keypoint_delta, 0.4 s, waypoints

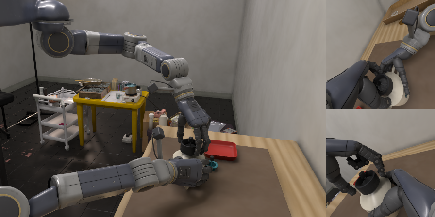R 101 465 760, 9 42 90, 100 -1 -10, 94, tips 15 -7 124, 21 103 125, 4 100 127, -12 97 123, -28 99 105. L 100 407 768, 0 100 1, -60 -1 80, 69, tips 15 -5 124, 24 -88 125, 7 -88 126, -10 -40 65, -21 -39 57. Base. Camera 1388, 2 36 93, 100 -5 0

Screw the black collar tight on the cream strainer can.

R501501500513500499483501502t501540501i499477504m500487500r500493501l500500500 L501500500472500453526499544t500500500i500500500m500500500r500499500l500500502 B500500500
